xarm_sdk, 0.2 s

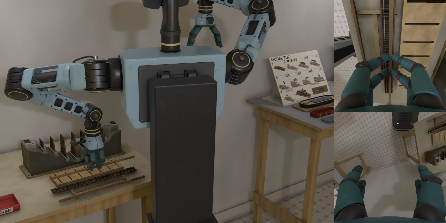R 508 -258 492, 0 0 -100, 0 100 0, 112, tips 19 -66 131, 19 66 131, -19 66 131, -19 -66 131. L 304 249 72, 0 0 -100, 94 33 0, 2, tips 18 9 131, 19 -9 131, -19 -9 130, -19 9 130. Base. Camera -1327 329 881, 92 -21 -34, -23 -97 0
right.set_servo_cartesian([507.8, -257.8, 492.0, 180.0, -0.1, 180.0])
right.set_gripper_position(850)
right.move_thumb(18.6, -65.8, 131.2)
right.move_index(18.6, 65.7, 131.2)
right.move_middle(-18.6, 65.7, 131.2)
right.move_ring(-18.6, -65.7, 131.2)
left.set_servo_cartesian([303.6, 248.7, 71.7, -179.8, -0.1, 109.3])
left.set_gripper_position(14)
left.move_thumb(18.4, 9.2, 130.7)
left.move_index(18.6, -8.8, 131.0)
left.move_middle(-18.6, -9.2, 130.3)
left.move_ring(-18.6, 9.2, 130.4)
base.move(0.0, 0.0, 0.0)

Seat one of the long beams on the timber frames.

right.set_servo_cartesian([507.7, -258.0, 492.1, 179.9, 0.0, 180.0])
left.set_servo_cartesian([356.1, 267.2, 100.6, -179.8, -0.2, 109.3])
left.set_gripper_position(0)
left.move_thumb(18.4, 1.6, 127.6)
left.move_index(18.6, 4.3, 124.6)
left.move_middle(-18.6, 1.7, 125.1)
left.move_ring(-18.6, -2.7, 125.1)
